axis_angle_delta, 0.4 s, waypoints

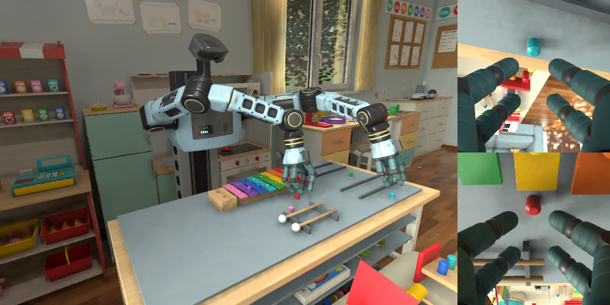R 534 98 52, 26 0 -96, 0 100 0, 25, tips 18 -21 131, 19 20 131, -19 20 131, -19 -20 131. L 687 355 70, 39 11 -92, -26 96 0, 24, tips 18 20 131, 19 -20 131, -19 -20 131, -19 20 131. Base. Camera 1058 -470 390, -83 48 -27, 51 86 -4

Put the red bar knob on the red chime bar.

right position: 0.2 0.0 -2.0; rotation: 0.23 -0.70 -0.68 0.3; gripper: 2.5; thumb: 0.0 0.0 0.0; index: 0.0 0.0 0.0; middle: 0.0 0.0 0.1; ring: 0.0 0.0 0.0
left position: 0.0 0.0 0.0; thumb: 0.0 0.0 0.0; index: 0.0 0.0 0.0; middle: 0.0 0.0 0.0; ring: 0.0 0.0 0.0
base: 0.0 0.0 0.0
